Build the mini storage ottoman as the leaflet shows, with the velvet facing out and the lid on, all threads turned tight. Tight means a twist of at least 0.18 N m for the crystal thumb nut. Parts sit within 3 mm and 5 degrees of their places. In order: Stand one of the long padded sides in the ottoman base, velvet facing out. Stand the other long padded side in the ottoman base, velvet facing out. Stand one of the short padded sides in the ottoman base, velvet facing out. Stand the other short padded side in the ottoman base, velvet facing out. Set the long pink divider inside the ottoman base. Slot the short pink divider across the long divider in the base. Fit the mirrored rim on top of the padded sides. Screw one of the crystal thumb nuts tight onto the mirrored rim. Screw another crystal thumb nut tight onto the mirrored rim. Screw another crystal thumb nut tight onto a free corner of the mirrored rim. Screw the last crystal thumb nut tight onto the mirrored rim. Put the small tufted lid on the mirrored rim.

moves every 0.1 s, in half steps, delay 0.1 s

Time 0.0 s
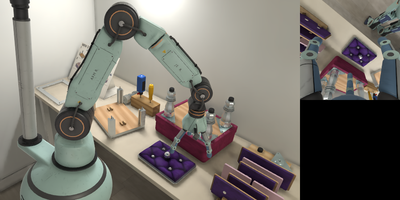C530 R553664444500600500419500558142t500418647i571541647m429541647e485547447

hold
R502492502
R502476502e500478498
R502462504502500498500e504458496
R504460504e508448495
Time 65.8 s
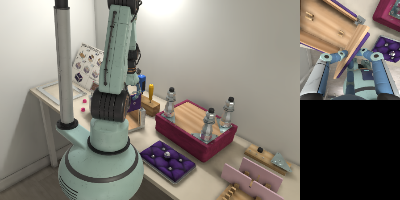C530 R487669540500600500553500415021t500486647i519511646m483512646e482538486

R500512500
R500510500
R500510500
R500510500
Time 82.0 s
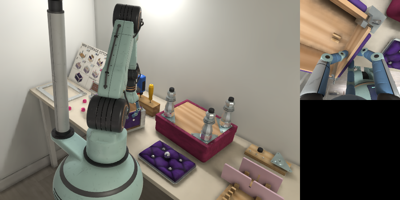C530 R487698540499600493552495415022t500487647i519512647m483513647e484560502

hold
Rt500502500i498496500m498495499
Ri498494499m497492497
Ri498495499m499497498
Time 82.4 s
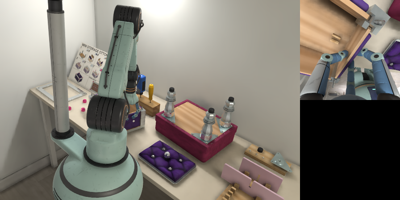C530 R487698540499600493552495415023t500486648i519512647m482513647e484560502

Rt500502499i500498500m500498500
R498498502t500501499i502501500m500501501
Rt500498499i504502500m498502501
R500494500t500496499i505502499m496502500
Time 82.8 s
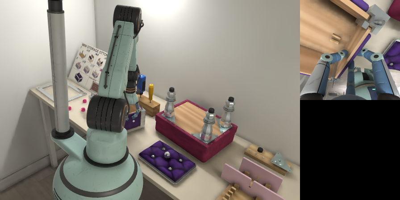C530 R487698540499600493552495415026t500485647i520514647m482515647e484560502

R500476500t500485499i511504499m490503500
R502458498t500488499m492501499
R509442489500496502500t500492500i504501500m497499500
R518436475500490502500i497497500m501497500
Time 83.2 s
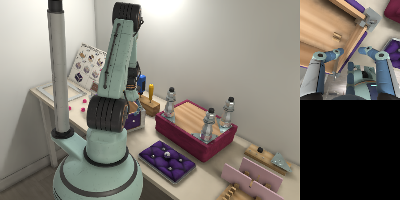C530 R487690539498600493553495415046t500472646i529517646m474517647e484554496

R532454459500484500500i495497500
R541478443500478500500
R552494430500474502500
R563498419500468502500
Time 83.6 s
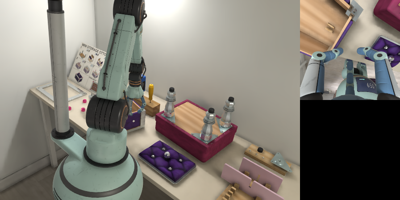C530 R496684527498600494566497425041t500472647i524514646m475514647e489547486

R570500416500466502500
R571500416500466502500
R573500418502466500500
R575500420502464500500
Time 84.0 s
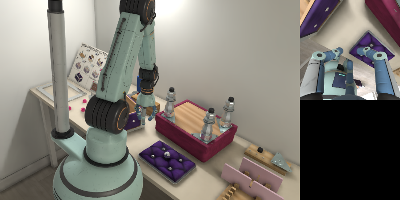C530 R512683509498600495583499444040t500472647i524514646m475514647e496543476

R579500422500464500500
R581500425500464500500
R583500427500464500500
R586500429500464500500
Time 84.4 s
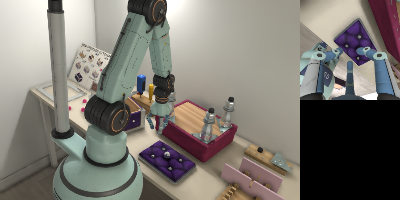C530 R529683492498600496595501469040t500472647i524514646m475514647e505542468

R586500433500464500500
R590500433500464500500
R590502437500464500500
R592502440500464498500
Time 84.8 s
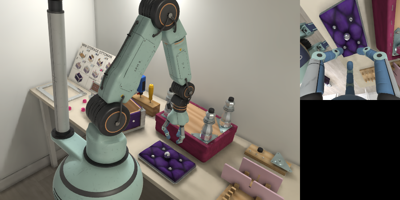C530 R548683477498600497600502495040t500472647i524514646m475514647e515543460

R597500442500464498500
R597500444500464500500
R597500448500464500500
R599500450500466498500
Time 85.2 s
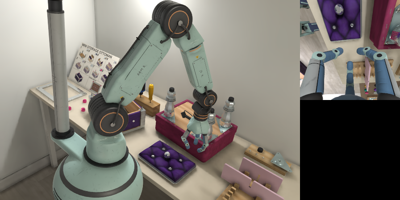C530 R569683464498600498597502522040t500472647i524514646m475514647e525547454

R601500450500464498500
R600500452500464500500
R602500457500466500500
R606500461500466498500
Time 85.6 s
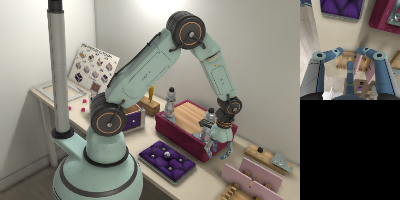C530 R591683454499600499588502547040t500472647i524514646m475514647e536554448

R601502465500466498500
R595502466500468498500
R585506471500472498500
R568512478500478498500
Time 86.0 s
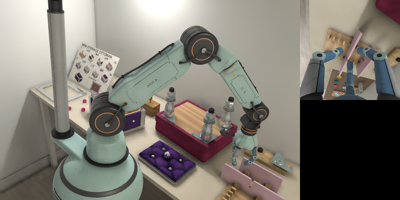C530 R612684446499600499574501567040t500472647i524514646m475514647e547564444

R541524487500488498500
R521530494500494498500
R508520499
hold
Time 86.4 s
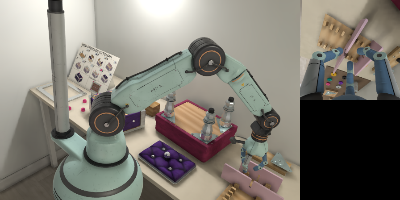C530 R618689444500600499570501572040t500472647i524514646m475514647e551570443

R500500500500500500500
hold
hold
R500518500
R502538500
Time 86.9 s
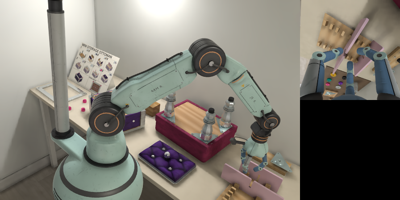C530 R618691444500600499570501572040t500472647i524514646m475514647e552571443

R502550500502500498500
R502554500
R498546498
R496534498
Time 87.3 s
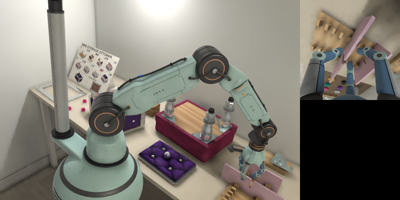C530 R619701444500600500570500572040t500472647i524514646m475514647e556578443

R496518498
hold
hold
hold
Rt500515501i492495500m508495500
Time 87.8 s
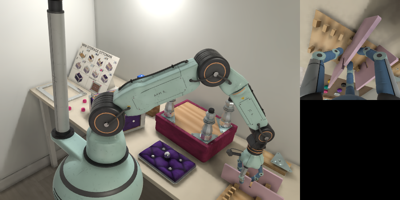C530 R618704444501600500570499572040t500472647i524514646m475514647e556579443

hold
Rt500517499
Rt500511498
Rt500507498
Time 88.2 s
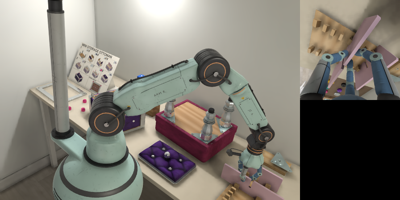C530 R618704444501600500570499572018t500489648i517510647m483510647e556579443

Rt500510496m502499499
Rt500513494i499497500m502497498
Rt500515492i499496500m503496498
Rt500515491i498493499m503493497
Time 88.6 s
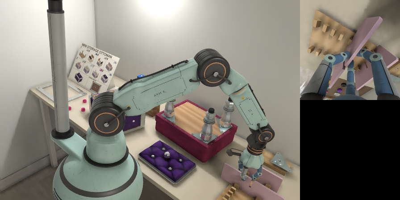C530 R618704444501600500570499572017t500493646i517512647m483513647e556579443

Rt500515491i498490498m503490497
Rt500515491i498488497m503487497
hold
R500496500
R500476500
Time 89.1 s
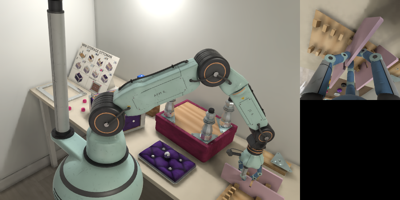C530 R618704444501600500570499572016t500494646i517512647m483512647e556579443

R500450500
R500420500
R498398500t500501499i500496498m500496499
R498392500i499494498m501493498
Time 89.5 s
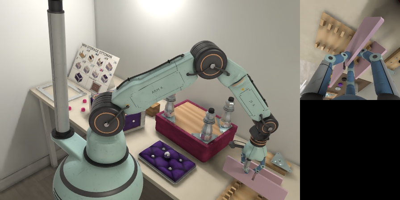C530 R618687444501600500570499572016t500493646i517512647m483512647e550569442

R498392500i499492497m501491498
R487410507t500506497i499491498m501491498
R472432518500502502500t500510495m502491497
R451458532t500515492m503493497
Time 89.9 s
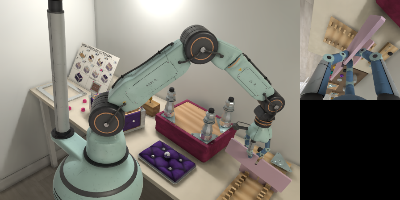C530 R615667445501600501570499571016t500489647i517508646m483508647e541558442

R432482544500502500500
R415494555500504500500
R404498564t500506498i500501501m500501501
R398500567500504502500t500509497i500502501m500502501
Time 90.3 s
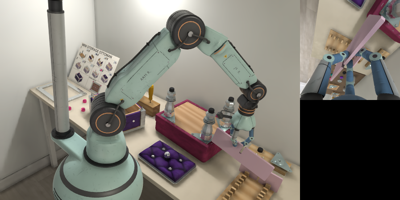C530 R597665457501600500571499570016t500490647i517509646m483510647e529548447

R398500569500504502500t500512495i499502501
R395500571500504502500t500514493i499499500m501499499
R395500573500504502500t500514492i500495499m502494498
R399500574502504500500t500512492i500490498m502490497
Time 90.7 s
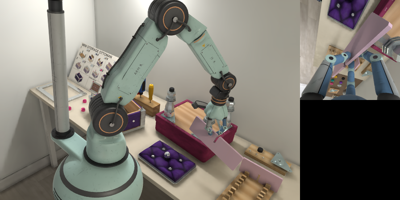C530 R575665473500600499574500567017t500495645i516515648m483515648e515541453

R399500576502504500500
R401500574500504502500
R401500576500504502500
R403498578502504502500t500499501i500495499m500494499
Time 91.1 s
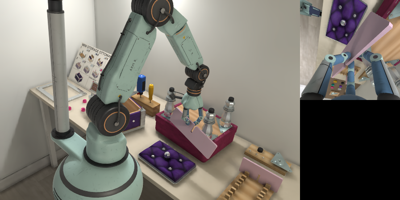C530 R552665490501600499576500565016t500495645i517513647m483514647e504537457

R401498580502504502500t500498501i500491498m501491498
R405500580502504502500t500498501i499488497m501488498
R407500580502504502500t500503499i499488497m502488497
R404500584502504502500t500509495m503490497
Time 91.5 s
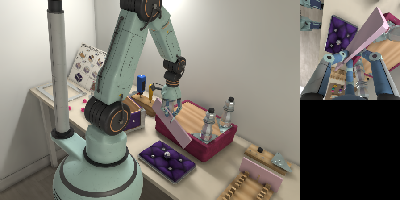C530 R531665507501600499578500563017t500487649i517506646m483506646e496536462

R404500586502504502500t500516492i498495499m503494498
R406500586502504502500
R408500586500504502500
R410500587500504502500
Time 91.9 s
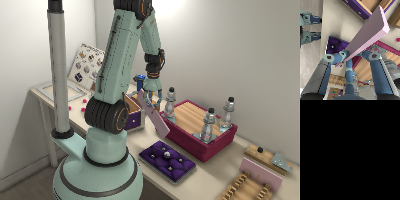C530 R510665526500600499580500560016t500488648i517508647m483507647e490538470

R410500591502504502500
R408500592502504502500
R408500592502504500500
R410500593502504500500
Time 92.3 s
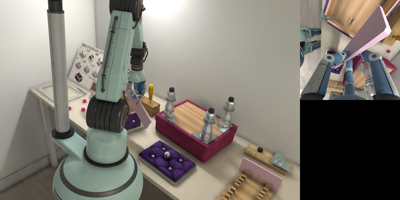C530 R490665545501600499582500558016t500489648i517508647m483507647e483543482

R414500593502504502500
R416500593500504502500
R418500589500504502500
R427504580
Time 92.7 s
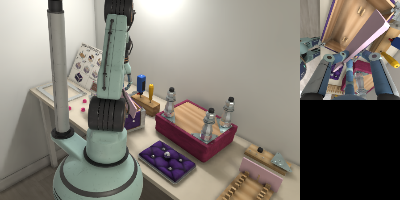C530 R471665565500600499583501555015t500489648i517508647m484508646e475552495

R442508563502502500500
R462518543
R480526522502502502500
R493518509
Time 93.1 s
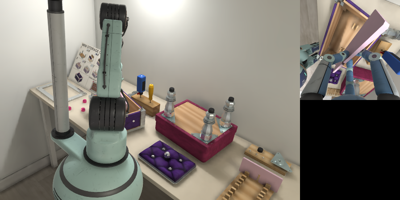C530 R462669575500600499584501554015t500489648i517508647m484508647e470560502

R498506502502500500500
hold
hold
R502476500
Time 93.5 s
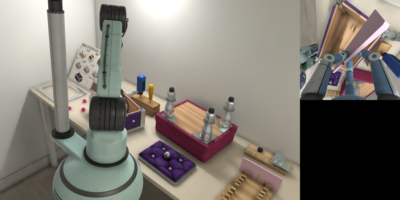C530 R462670575500600500584500554015t500489648i517508647m484508647e470560502

R502448500
R500426498
R500416500498500500500
R500424502490500495500
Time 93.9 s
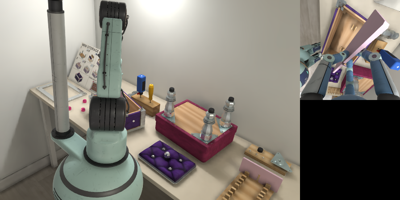C530 R462655575500600500584500554015t500489648i517508647m484508647e471555497

R498446502483500490500
R497472506471498483500
R497498506464498479500
R497530506467498481500
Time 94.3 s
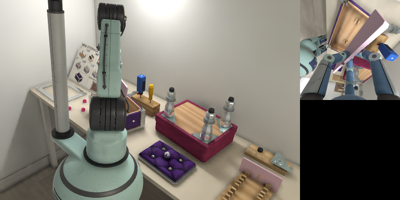C530 R462648576511597480584502555015t500489648i517508647m484508647e467563505

R498554504475498486500
R498570502
R500578500496500498500
R500566500
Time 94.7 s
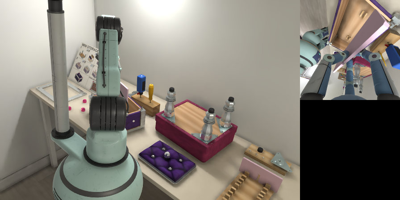C530 R462662576517594469583503555015t500489648i517508647m484508647e464575513

R500548500
R500524500
hold
hold
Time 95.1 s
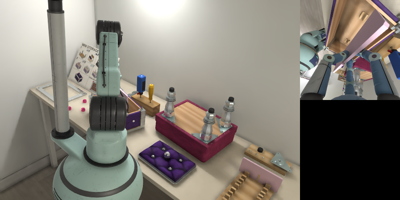C530 R462669576517594469583503555015t500489648i517508647m484508647e464578515

R500500500
R500504500
R498508498
R498510498
R500512498
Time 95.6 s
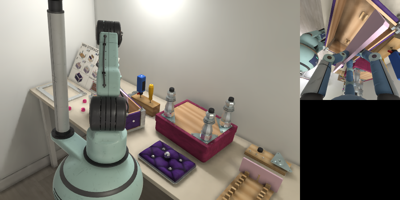C530 R462670576517594469583503555015t500489648i517508647m484508647e464578515

R500512498
R500510500
R498510500
R500510500
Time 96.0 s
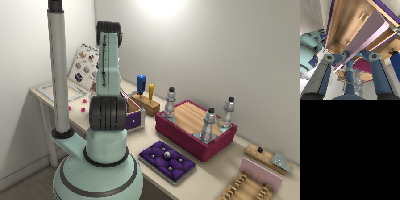C530 R462673575517594469583503555015t500489648i517508647m484508647e463579516

R500510500
R500510500
R500510500
R500508500
